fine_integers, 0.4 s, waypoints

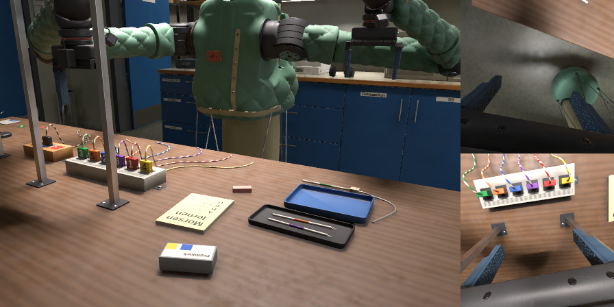R 873 5 212, 0 0 -100, 0 100 0, 110. L 394 558 255, 0 0 -100, 1 -100 0, 110. Camera 1497 659 347, -87 -41 -29, -43 91 0
87295,515,21242,-3,-31395,36,11000,39364,55791,25529,31392,188,-51,11000

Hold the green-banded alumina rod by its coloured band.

87283,519,21251,-1,-31407,19,11000,47447,52733,17429,29918,7411,-117,11000
